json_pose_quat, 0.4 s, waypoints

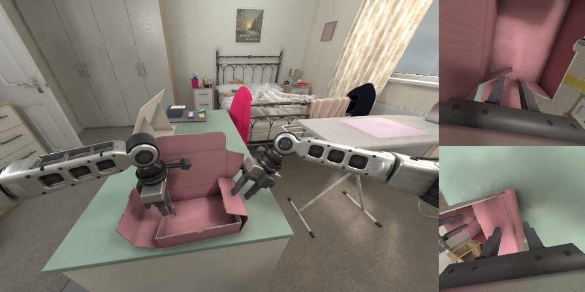R 431 -127 82, -2 53 -85, 4 -84 -53, 46. L 426 108 73, 3 -4 -100, -100 -5 -3, 31. Base. Head -8 32. Camera 127 -13 459, 84 -12 -53, -14 -99 0
{"right": {"position": [0.431, -0.127, 0.082], "rotation": [0.278, -0.960, -0.023, 0.005], "gripper": 0.046}, "left": {"position": [0.426, 0.108, 0.073], "rotation": [0.005, 0.726, -0.688, 0.026], "gripper": 0.031}, "base": [0.000, 0.000, 0.000], "head": [-0.140, 0.560]}

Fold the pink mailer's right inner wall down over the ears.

{"right": {"position": [0.431, -0.097, 0.076], "rotation": [0.179, -0.984, -0.022, 0.006], "gripper": 0.050}, "left": {"position": [0.421, 0.105, 0.058], "rotation": [0.011, 0.725, -0.689, 0.013], "gripper": 0.032}, "base": [0.000, 0.000, 0.001]}
